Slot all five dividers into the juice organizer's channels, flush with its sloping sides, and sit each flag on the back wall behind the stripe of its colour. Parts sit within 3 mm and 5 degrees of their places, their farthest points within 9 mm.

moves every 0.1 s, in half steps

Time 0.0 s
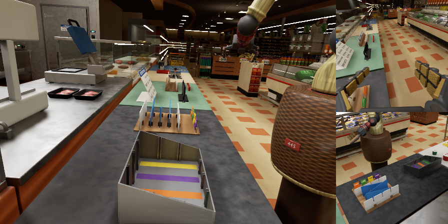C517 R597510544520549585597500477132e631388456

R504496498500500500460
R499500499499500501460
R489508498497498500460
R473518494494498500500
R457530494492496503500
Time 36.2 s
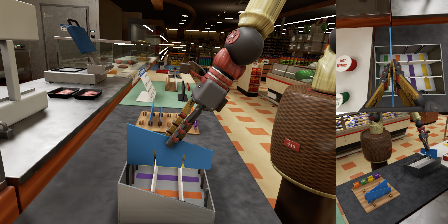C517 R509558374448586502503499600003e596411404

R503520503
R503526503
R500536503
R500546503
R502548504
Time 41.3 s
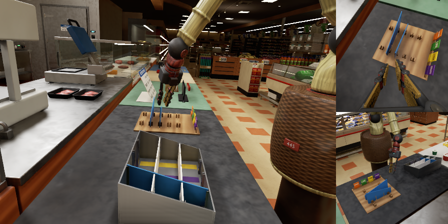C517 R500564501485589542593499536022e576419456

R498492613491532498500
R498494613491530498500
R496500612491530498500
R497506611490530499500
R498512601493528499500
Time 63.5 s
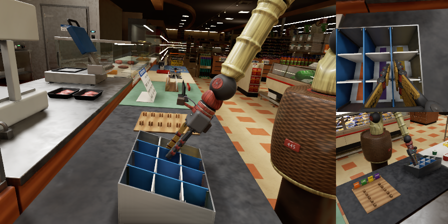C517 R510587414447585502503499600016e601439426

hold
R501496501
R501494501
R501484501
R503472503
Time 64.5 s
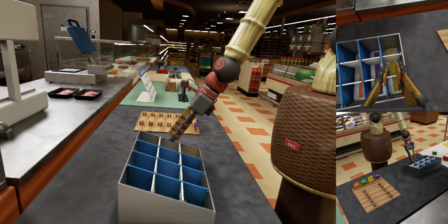C517 R513573424449585510519500598022e602426428

R530488589500540500500
R532492588500540500500
R532492588501540499500
R533494586500540497500
R533498586500540497500
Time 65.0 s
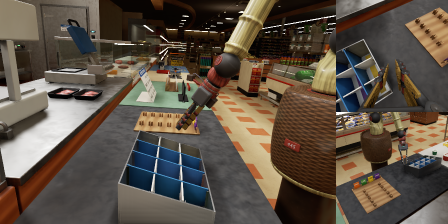C517 R521572447456586527552500585022e602420434

R533498586501540499500
R533498586501540499500
R534498587501540499500
R533498586501538499500
R533498586500538500500
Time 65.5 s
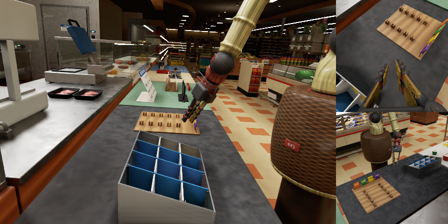C517 R529572469469586540578499562022e599419441

R533500586500540500500
R533500586501540499500
R533500586501540499500
R533502583500538500500
R533502583500538500500
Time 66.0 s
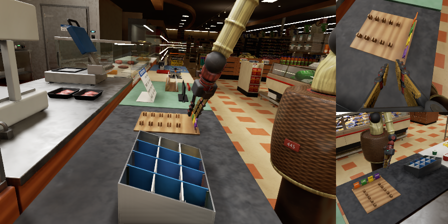C517 R538573492485587547595500531022e595419450

R533504583501538499500
R534508579501538499500
R529510569501534501500
R526512558501528501500
R518514540501518499500
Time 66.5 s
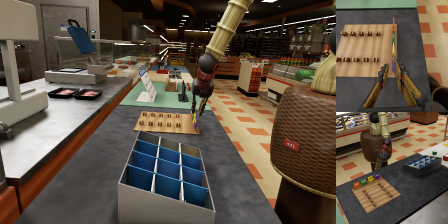C517 R545576511500587549600499501022e591422461

R512516522501510499500
R506508508
R503500500501502501500
hold
hold
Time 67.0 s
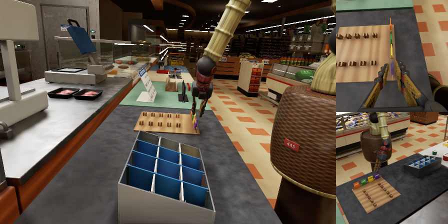C517 R545578512502587550600499498022e590425463

hold
hold
R504498498
R505496497
hold
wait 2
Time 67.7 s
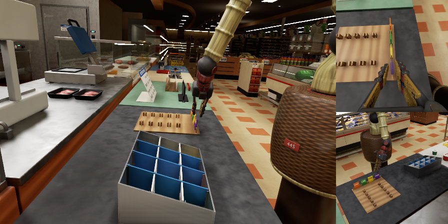C517 R545578512502587550600499498022e590425463

hold
R501506499
R501516499
R503530500
R500536500
R503534500
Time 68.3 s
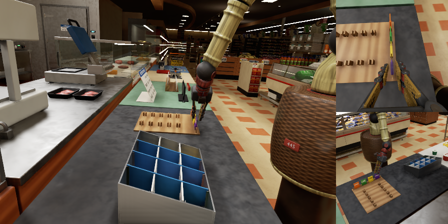C517 R545585512502587550600499498022e587430464

R501526499500498500478
R504516498
R504508498
hold
hold
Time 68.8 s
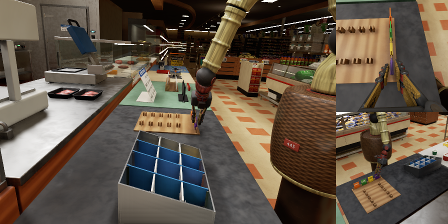C517 R545589512502587550600499499015e586434465

R501498499
hold
hold
hold
R503486500
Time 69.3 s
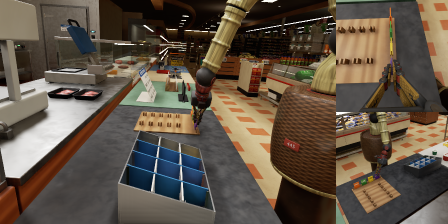C517 R545590512502587550600499499003e586434465

R503472497
R495458485
R484450467
R466450442
R455458422500502500500
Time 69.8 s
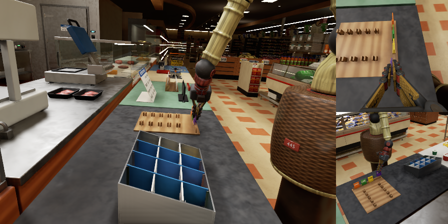C517 R541580506501587550600499499003e587426459

R450466409
R448468408
R447468409
R447470409
R447472407
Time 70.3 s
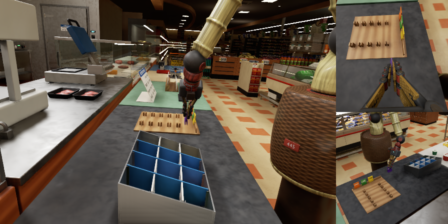C517 R527572482502587550600499498003e582423445

R447472407
R448474408
R448474408
R448474408
R447472407
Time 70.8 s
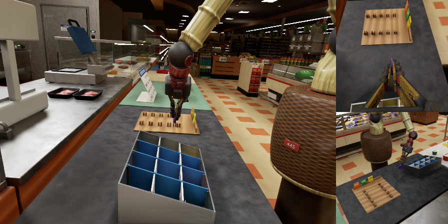C517 R513566457502587550600499498003e578424431

R447472407
R448474408
R450476409
R447476409
R447476409
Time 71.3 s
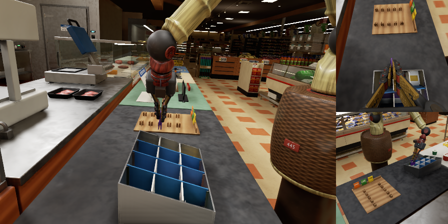C517 R498560432503587550600498498003e573429418

R447480409
R447484409499500501500
R450488412
R456494423
R464504438
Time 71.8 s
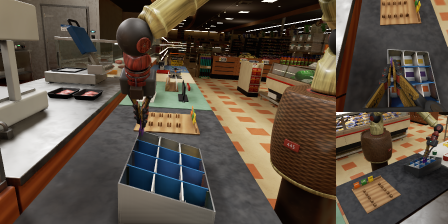C517 R484557408503587550600498497003e567440406

R478512462
R489514482
R498508496
hold
hold
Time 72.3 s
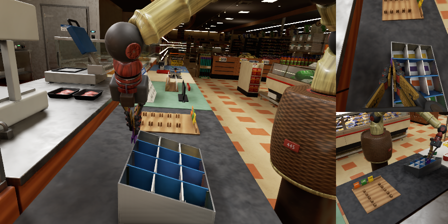C517 R481560402502587550600499498003e564446403

hold
hold
hold
R502498504
R500496506
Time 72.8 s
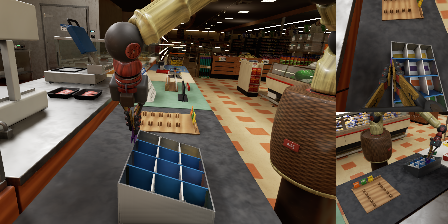C517 R481560402502587549600499498003e564446403

hold
hold
hold
R501506501500502500500
R501512501
